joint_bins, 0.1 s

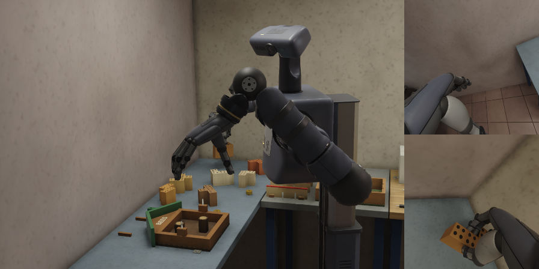R joints 94 117 -110 76 67 -44 43, 195 -832 125, 0 0 -100, 33 -94 0, 25, tips 16 26 124, 24 66 125, 7 67 125, -10 40 60, -21 40 54. L joints -47 80 95 112 93 -100 12, 354 495 427, 0 0 -100, -100 0 0, 96, tips 15 12 123, 21 -106 124, 4 -106 125, -13 -107 122, -28 -104 102. Torso joints 773. Base. Camera 410 1639 797, -5 -97 -24, -100 6 -4

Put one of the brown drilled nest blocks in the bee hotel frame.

128 134 136 135 144 126 95 28 128 128 128 128 128 128 128 128 128 128 128 128 128 128 127 128 128 128 128 128 128 128 255 128 128 128 128 128 128 128 128 128 128 128 128 128 128 128 128 128 128 128
